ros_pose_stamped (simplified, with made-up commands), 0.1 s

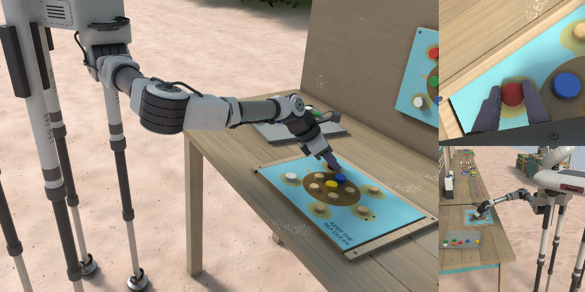R 870 130 32, 61 26 -75, 39 -92 0, 29. Base. Camera 866 -817 570, -30 82 -49, 93 35 3
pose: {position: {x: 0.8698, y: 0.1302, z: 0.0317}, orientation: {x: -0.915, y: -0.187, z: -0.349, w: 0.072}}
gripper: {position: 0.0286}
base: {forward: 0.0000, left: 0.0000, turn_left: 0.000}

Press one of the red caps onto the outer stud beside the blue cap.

pose: {position: {x: 0.8698, y: 0.1302, z: 0.0337}, orientation: {x: -0.915, y: -0.187, z: -0.350, w: 0.073}}
gripper: {position: 0.0436}
